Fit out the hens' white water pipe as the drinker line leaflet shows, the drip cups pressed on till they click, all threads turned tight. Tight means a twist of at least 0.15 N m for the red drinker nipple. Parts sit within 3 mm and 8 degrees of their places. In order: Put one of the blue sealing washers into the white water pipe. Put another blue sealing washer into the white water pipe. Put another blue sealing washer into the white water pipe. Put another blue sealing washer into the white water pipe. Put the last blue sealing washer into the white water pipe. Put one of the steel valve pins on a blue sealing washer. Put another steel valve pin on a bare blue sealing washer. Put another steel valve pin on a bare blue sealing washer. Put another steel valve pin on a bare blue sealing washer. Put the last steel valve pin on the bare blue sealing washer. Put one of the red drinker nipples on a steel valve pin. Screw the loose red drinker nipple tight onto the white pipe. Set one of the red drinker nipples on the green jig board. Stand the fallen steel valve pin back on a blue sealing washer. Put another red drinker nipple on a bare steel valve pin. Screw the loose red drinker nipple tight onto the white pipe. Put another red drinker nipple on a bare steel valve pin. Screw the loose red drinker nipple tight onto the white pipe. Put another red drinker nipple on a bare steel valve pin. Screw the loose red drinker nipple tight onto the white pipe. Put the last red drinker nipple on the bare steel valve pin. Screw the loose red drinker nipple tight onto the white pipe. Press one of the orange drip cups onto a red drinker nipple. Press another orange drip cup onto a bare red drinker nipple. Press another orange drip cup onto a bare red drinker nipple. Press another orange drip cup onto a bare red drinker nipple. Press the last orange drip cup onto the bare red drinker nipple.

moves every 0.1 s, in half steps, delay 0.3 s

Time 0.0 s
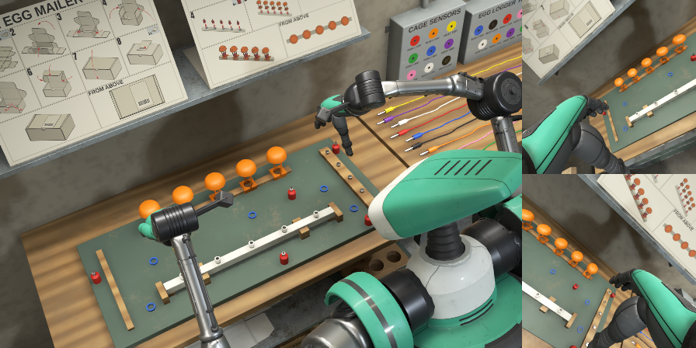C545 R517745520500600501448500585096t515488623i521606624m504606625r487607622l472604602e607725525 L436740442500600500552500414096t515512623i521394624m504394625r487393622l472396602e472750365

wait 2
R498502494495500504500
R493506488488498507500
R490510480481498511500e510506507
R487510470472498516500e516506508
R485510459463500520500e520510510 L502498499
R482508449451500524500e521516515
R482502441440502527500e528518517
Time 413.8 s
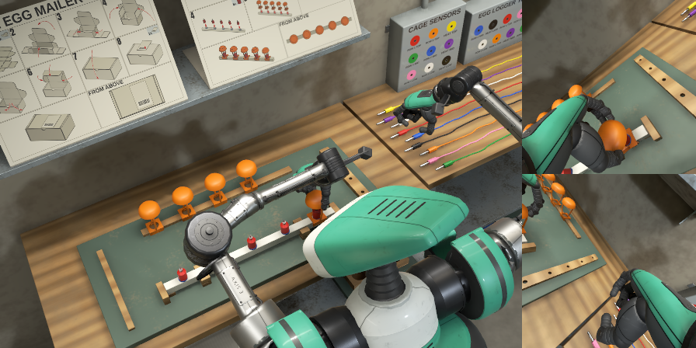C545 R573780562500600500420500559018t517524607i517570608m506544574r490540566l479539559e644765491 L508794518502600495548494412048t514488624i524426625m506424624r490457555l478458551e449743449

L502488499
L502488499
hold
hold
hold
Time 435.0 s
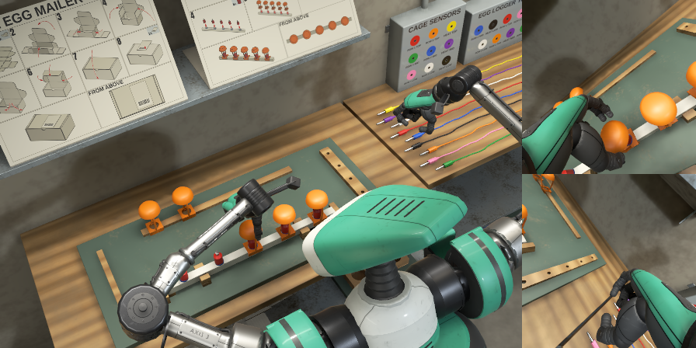C545 R573780563500600500420500559018t517524607i517570608m506544574r490540566l479539559e644765491 L466791496503600496546495411066t514494624i524414625m506413625r490458557l478459552e420750411

L416494562503500500500m501501500r500501503l500501504e500508510
L415506563l500500502
L415510563504498502500r500500502l500500501
L415510563r500500502
L415512563502500503500r500499501
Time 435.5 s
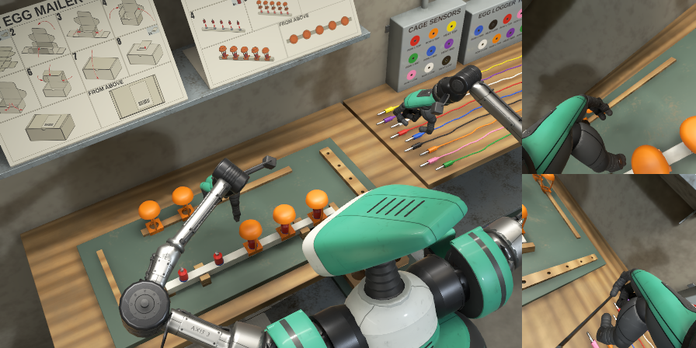C545 R573780563500600500420500559018t517524607i517570608m506544574r490540566l479539559e644765491 L451784507502600497546496411068t515495624i524412625m506411625r490461564l479461559e421749412

L418512564502500503500r500499501e509508533
L419514562e513506538
L424516559504500502500e514508539
L441522544
L461520529
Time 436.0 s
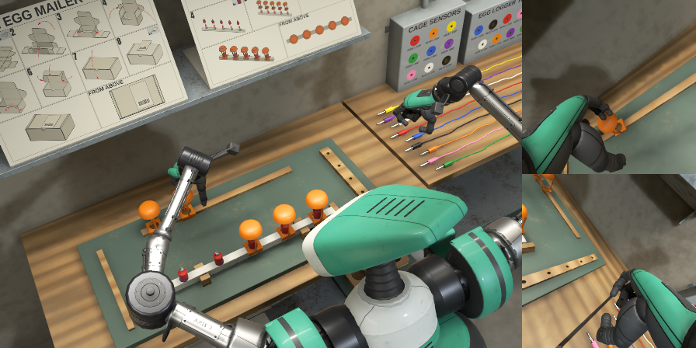C545 R573780563500600500420500559018t517524607i517570608m506544574r490540566l479539559e644765491 L430787524501600498547498411068t515495624i524412625m507412625r490460566l479461559e422752419

L482516513
hold
hold
hold
L504518495501498502500
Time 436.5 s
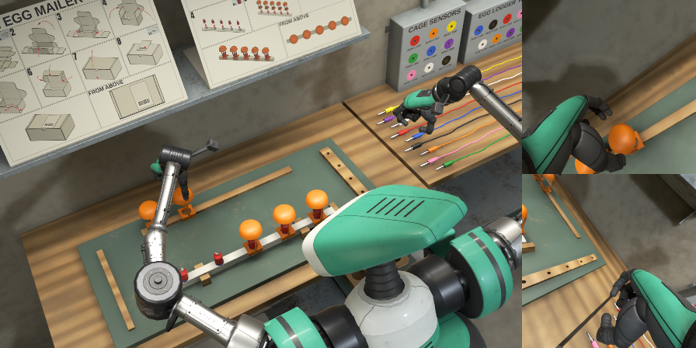C545 R573780563500600500420500559018t517524607i517570608m506544574r490540566l479539559e644765491 L419791533500600500546499411068t515495624i524412625m507412625r490460566l479461559e425755426

L507534492t500494500i499503500m500503500r500500499
L505538494t500498500i500501500m500501500r499500500
L502526499t500493500i500504500m500504500r500500499
L500516500t500502500i500499500m500499500r500500501
Lt500502500i500499500m500499500
